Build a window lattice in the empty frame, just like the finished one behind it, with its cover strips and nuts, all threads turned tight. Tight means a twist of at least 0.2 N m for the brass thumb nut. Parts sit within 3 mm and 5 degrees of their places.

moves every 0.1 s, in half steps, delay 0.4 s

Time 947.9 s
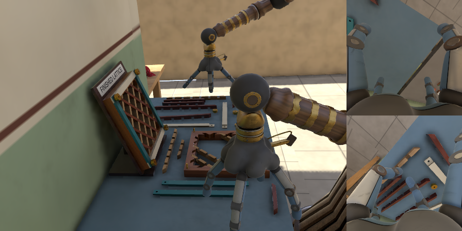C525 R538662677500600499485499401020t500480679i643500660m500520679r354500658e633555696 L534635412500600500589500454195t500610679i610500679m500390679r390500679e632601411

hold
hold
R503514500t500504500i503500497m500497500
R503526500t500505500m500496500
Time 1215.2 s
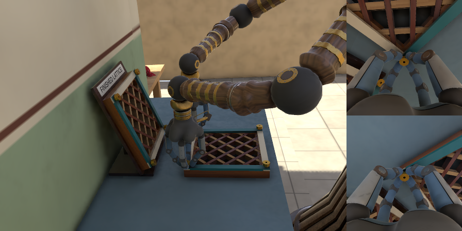C525 R508663572500600500488500401019t500481680i520500679m501520679r481501678e576566647 L498663503500600499592500462019t500519679i519499678m500480678r481500679e562568425

R502498499500596500500 L501496502501598502500
R502498499501598502500e517534483 L501496502500596500500e478464505
R502498499501598502500 L501498502500596500500
R502498499500596500500e520534481 L501496502500596500500i487504493
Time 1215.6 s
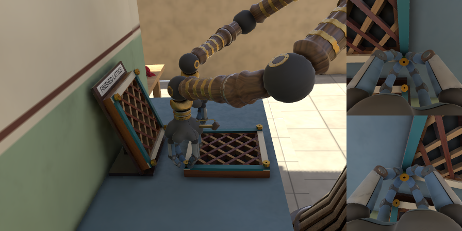C525 R508663572500600500423500436019t500481680i520500678m500520679r480500678e580573645 L497663503500600500542500409019t500519679i520499678m500480678r481500679e558560424

R502498499498596501500 L501496502500596500500
R502498499501596502500e521534478 L503496500500598500500e482470510
R502498499501598502500 L503496500500598500500
R502498499501598502500e518530475 L503498500499596498500
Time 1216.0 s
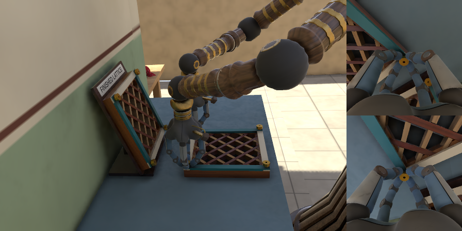C525 R508663572501600500400501505019t500481680i520500678m500520679r480500678e585581641 L497663503500600500469500405019t500519679i520499678m500480678r481499679e554553425

R503498500501596502500 L503496500500596500500
R501498502501596502500e519530472 L503496500500596500500e485476510
R501498502501598502500 L503496500500596500500
R503498500501596502500e517526471 L502496499499596498500
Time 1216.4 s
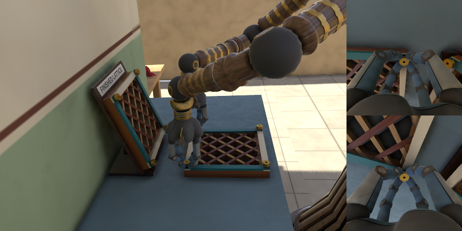C525 R508663572501600500431501572019t500481680i520500678m500520680r480500678e590589636 L497663503500600500412500452019t500519679i520500678m500480678r481500679e550546426

R503498500501568502500 L502496499500568500500
R503498500501528502500i486501493m499482491r513499493 L502496499500528500500
hold
hold
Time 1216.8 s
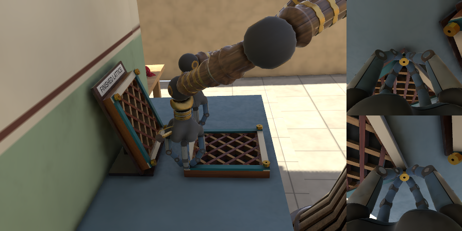C525 R508663572501600499498501600019t500481680i520500678m500520680r480500678e594596630 L497663503500600500403500524019t500519679i520500678m500480678r481500679e548541428

Rt500508496i490501495m499488494r508499496 Lt500493497i491503496m500509496r511500495
Rt500502499i498500499m500497499r502500499 Lt500498499i498501499m500502499r503500499
R501498502500498500500t500499500i501500500m500501500r499500500 L503496500498498501500t500501500i501500500m500499500r499500500
R501498502500494500500t500499500i501500500m500501500r499500500 L503496500498494501500t500501500i502500500m500499500r499500500
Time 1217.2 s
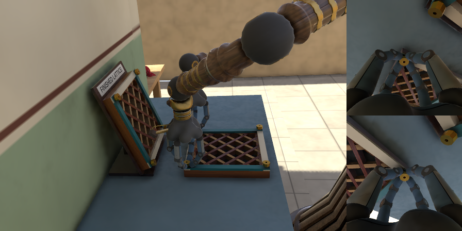C525 R508663572500600500519500598019t500481680i520500679m500520680r481500678e595597629 L497663503500600500410500544019t500519679i520500678m500480678r481500679e548541428

R503498500500490500500t500498499i502500499m500502499r498500499 L503498500500490500500t500502499m500498499r499500499
R503498500500486500500t500498499i502500499m500502499r498500499 L501498502500486500500t500502499i503500499m500498499r498500499
R503498500500470500500t500492499i507500499m500507499r493500500 L501498502500470500500t500507499i507500500m500493500r493500499e500502503
R501500502500450500500t500493500i507500500m500506499 L503498500500450500500i506500500m500494501r493501499
R501500502500430500500i504500501m500504500r496500501e479474522 L503500500500430500500t500504500i504500501m500496501r495500500
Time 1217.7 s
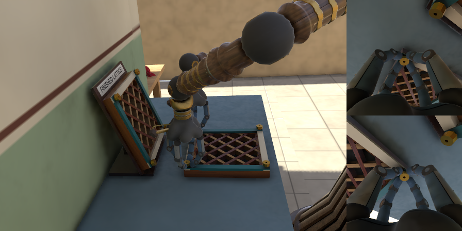C525 R508663572500600500516500599023t500479680i522500679m500522680r478500679e595597629 L497663503500600500409500541023t500521680i521500679m500478679r478499680e548541427

R503498500500414500500t500499500 L503500500500416500500r498500500
R501496502500408500500e476466527 L501498502500408500500e509522498
R501498502499404498500i499500500m500499500 L503500500500404500500
R501498502499402498500e475464526 L501498502500402500500
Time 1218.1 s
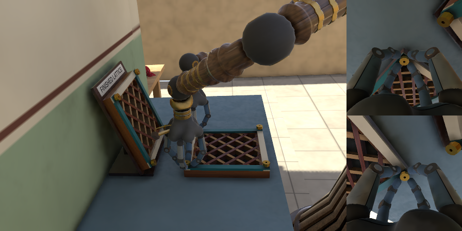C525 R508663572500600500486500599036t500472679i528500678m500528679r473500678e593594632 L497663503500600500401500513035t500528679i527500678m500473678r473500679e549543427

R503500500497402500500 L503500500500402500500r501500500e510526500
R503498500500404500500 L503498500500404500500
R501498502500404500500e474460516 L503498500500404500500
R501498502499402498500 L503500500500402500500
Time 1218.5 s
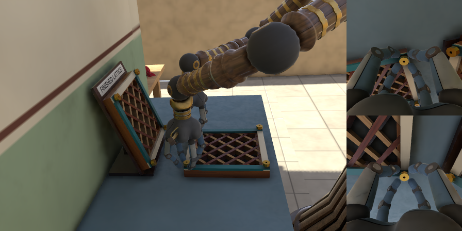C525 R508663572500600500424500565037t500472679i528500679m500528679r472500679e588586638 L497663503500600500417500444036t500528679i528500679m499472679r472500679e552549425

R501498502499402498500 L501500502498402501500e514532504
R503500500500402500500 L501500502498404501500
R503498500500402500500e475462510 L501498502500404500500e514532504
R503498500499404498500 L503500500500402500500
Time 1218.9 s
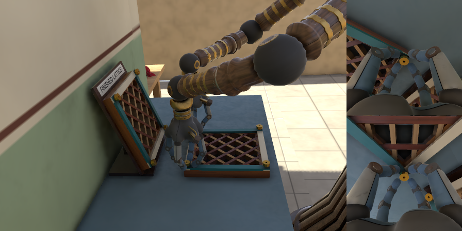C525 R508663572500600501400500495036t500472679i528500679m500528679r472500679e583578643 L497663503500600500477500403036t500528679i528500679m499472679r472500679e555555424

R501498502499404498500e477462506 L503498500500402500500
R501498502500402500500 L503498500500404500500
R500498500500402500500 L503500500500404500500e518534509
R503498500499402498500 L503500500500402500500
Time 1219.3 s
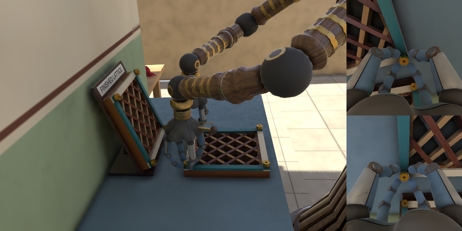C525 R508663572500600501431500428036t500472679i528500679m500528679r472500679e578570645 L497663503500600500550500414036t500528679i528500679m499472679r473500679e559562424

R501498502500402500500e481466502 L500498500498402501500
R501498502498402501500 L501500502498404501500
R503498500500404500500 L504500502500404500500e521538516
R503498500500404500500 L504500502500402500500
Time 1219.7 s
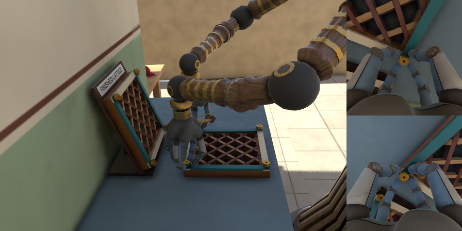C525 R508663571500600500499500400036t500472679i528500679m500528679r472500679e574563646 L497663503500600500596500471036t500528679i528500679m499472679r473500679e564571426

R502498499500402500500e482470494 L503498500498402501500e522538521
R503498500499402498500 L503500500498404501500
R501500502500404500500 L500498500500406503500e523536525
R501500502500406500500 L501500502498408501500
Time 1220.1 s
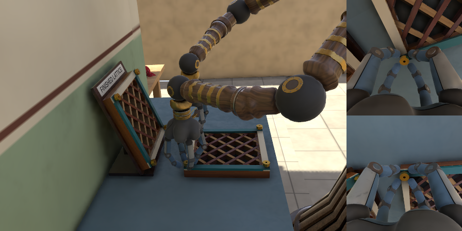C525 R508663572500600500568500426036t500472679i528500679m500528679r472500679e570556647 L497663503501600500589499545036t500528679i528500679m499472679r473500679e569580429

R503498500500432500500 L503498500498432501500
R503498500500470500500 L503500500498470501500e503510507
Re496494498
hold
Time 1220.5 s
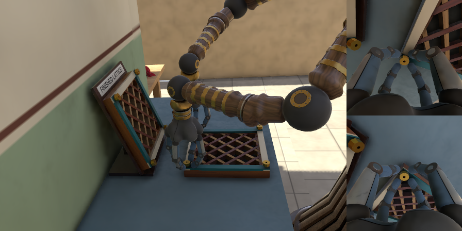C525 R508663572500600500600500493036t500472679i528500679m500528679r472500679e567550646 L497663503500600500536500593036t500528679i528500679m499472679r473500679e575589434

Rt500501500i499500500m500499500 Lt500499500
Rt500505500i495500500m500494500r505500500 Lt500495500i495500500m501505500r505500500
Rt500505500 Lt500495500
R501500502500502500500t500505500i495500500m500494500r505500500 L503500500500502500500t500495500i495500500m500505500r505500500
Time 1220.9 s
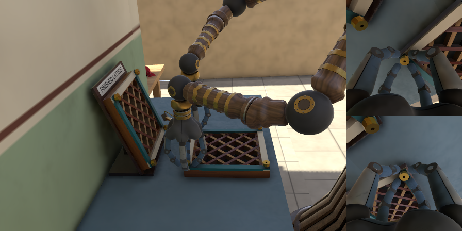C525 R508663572500600500599500515036t500472679i528500679m500528679r472500679e566549646 L497663503500600500514500599036t500528679i528500679m499472679r473500679e576590435

Rt500505500i494500500m500494500r505500500 Lt500495500i495500500m500505500r505500500
R502500499500504500500t500505500i495500500m500494500r505500500 L503500500500504500500t500497500i495500500m500505500r505500500
R502498499500506500500t500501500i494500500m500498499r506500500 L503500500500506500500t500500499i494500500m500505500r501500500
R503500500498514501500t500503498i495500498m499494497r504500498 L503500500500514500500t500497498i496500498m500503498r504500498
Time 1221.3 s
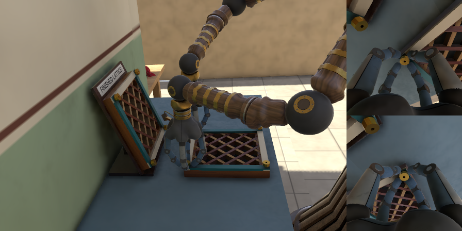C525 R508663572500600500599500515027t500476679i524500679m500523679r476500679e566549646 L497663503500600499515500599028t500523679i524500679m500476679r476500679e576590435

R503502500498526501500t500507496i490500494m499488494r509499495 L503500500500526500500t500492497i491500495m500508495r510500495
R503500500500550500500t500511494i485500491m499483491r514499491 L503500500500550500500t500488495i486500492m500513493r515500492e484476487
R502500499500578500500t500511494i485500491m499483491r515499491 L501498502500578500500t500492496i489501494m501510495r511500494
R502498499500594500500r515500492e509524498 L502498499502594499500t500492496i488502493m501512494r512500494e472460479
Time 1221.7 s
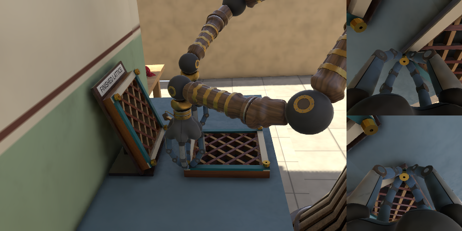C525 R508663572500600500599500510023t500479680i521500681m501521680r479501680e567549646 L497663503500600500519500598023t500522679i521500680m500479680r478500680e575589434

R502498499500596500500 L502498499502596499500t500491495i487503493m502513493r514499493
R500498500500596500500 L502498499500596500500t500490495i485503492m502515492r515499492e471456483
R501498502501598502500 L502498499500598500500m502514492r515498492
R501498502501598502500e512528496 L500498500500598500500e473456489
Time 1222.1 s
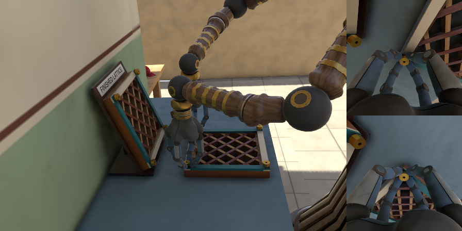C525 R508663572500600500593500464019t500480679i519500679m501519679r480500679e569554647 L497663503500600499561501579020t500520679i520498679m499480679r480501679e571583430

R500498500500598500500 L501498502502596499500i485503492
R500498500500598500500 L503498500502596499500e474460493
R503498500501598502500e513530494 L502498499500598500500
R503498500501596502500 L502498499500598500500
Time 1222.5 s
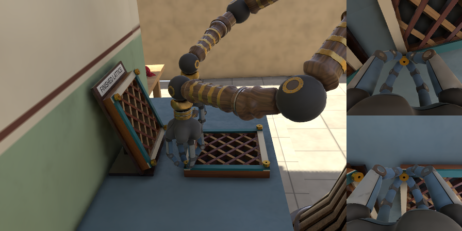C525 R508663572500600500544500410019t500480679i519500679m500519679r480500679e572560647 L497663503500600500599500516020t500520679i520499679m499480678r480501679e566574427

R501498502500596500500 L502496499500596500500e476464502
R503498500500598500500 L500496500500596500500i485504492m503514493r514497492
R503498500500598500500e516530487 L500498500500598500500e477464503
R503498500500596500500 L502496499500598500500
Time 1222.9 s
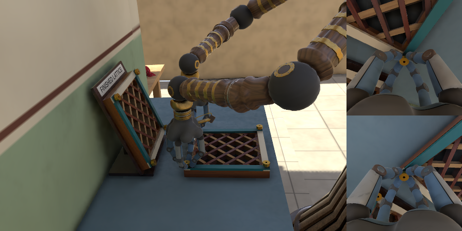C525 R508663572500600500471500404019t500480679i519500679m500519679r480500679e576567646 L497663503500600500583500444020t500520679i520499679m499480678r480500679e560565425

R503498500500596500500m500485492r514501492 L502496499500596500500e480466504
R503498500502598499500 L501498502500596500500
R503498500502598499500e516532479 L501498502500598500500
R503498500501596502500 L503496500500598500500
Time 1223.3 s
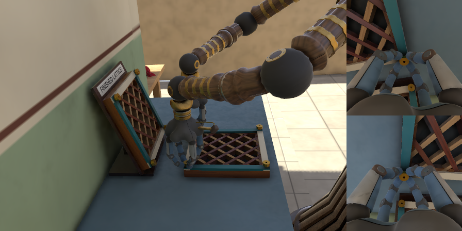C525 R508663572500600500413500450019t500480679i519500679m500519679r480500679e581575644 L497663503500600500523500403020t500520679i520500679m500480678r480500678e556557425

R503498500501596502500e519532479 L503496500500596500500e484470508
R503498500500598500500 L503496500500596500500
R503498500500598500500e520532474 L503498500500598500500e485474510
R504496499501596502500 L503496500500598500500
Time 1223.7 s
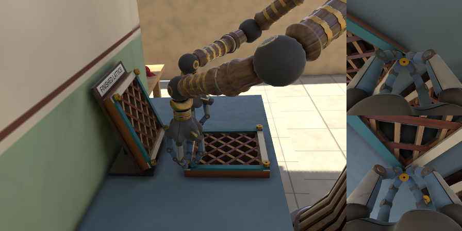C525 R507663572501600500403501523019t500480679i519500679m500519679r480500679e586583640 L497663503500600500450500413020t500519679i520500679m500480679r480499678e552551425

R504496499501596502500e517530473 L503496500500596500500
R504496499500594500500 L502496499500594500500e486480511
R502496499500592500500 L502496499500594500500
R503496497501592502500 L503496500500592500500e486476514
